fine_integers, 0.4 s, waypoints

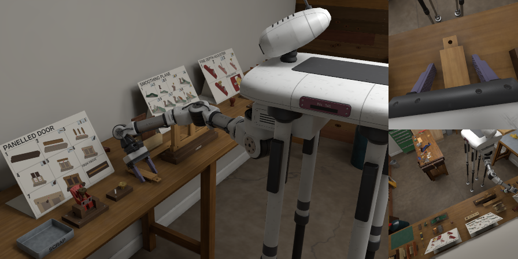R 743 36 16, -64 1 -77, 1 100 0, 75. Base. Camera -300 1233 931, 51 -76 -41, -83 -56 0
74299,3619,1575,-46,-24520,-68,7537,0,0,0

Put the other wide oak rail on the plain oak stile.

74249,3682,1463,-58,-24518,-47,3063,3,-17,-1
